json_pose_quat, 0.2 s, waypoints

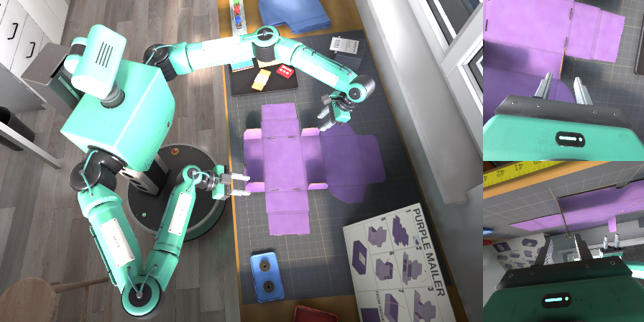R 515 -67 84, 80 32 -51, -36 93 2, 45. L 709 259 99, -40 -16 -90, -37 93 0, 45. Base. Camera 700 -398 1101, -21 37 -90, 94 33 -8
{"right": {"position": [0.515, -0.067, 0.084], "rotation": [0.487, -0.156, 0.854, 0.099], "gripper": 0.045}, "left": {"position": [0.709, 0.259, 0.099], "rotation": [0.219, 0.183, -0.957, 0.043], "gripper": 0.045}, "base": [0.000, 0.000, 0.000]}

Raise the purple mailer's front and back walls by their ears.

{"right": {"position": [0.516, -0.059, 0.061], "rotation": [0.487, -0.158, 0.854, 0.095], "gripper": 0.024}, "left": {"position": [0.704, 0.247, 0.064], "rotation": [0.265, 0.177, -0.946, 0.049], "gripper": 0.024}}
